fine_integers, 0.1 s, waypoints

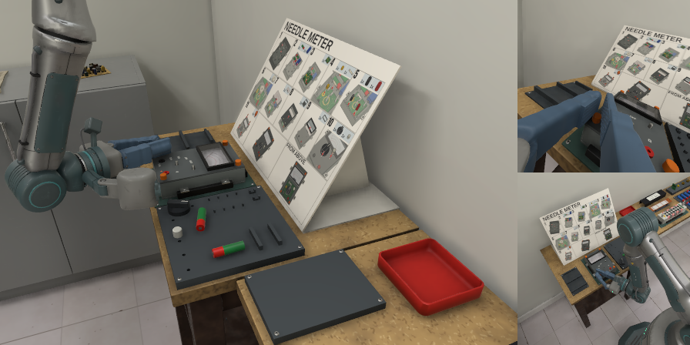R 534 -9 50, 98 20 -9, 20 -98 1, 6. Base. Camera 282 -766 431, 46 73 -50, 84 -55 -3
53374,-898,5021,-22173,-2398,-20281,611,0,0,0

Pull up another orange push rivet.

53231,-921,5446,-22109,-2421,-20370,0,-4,4,1
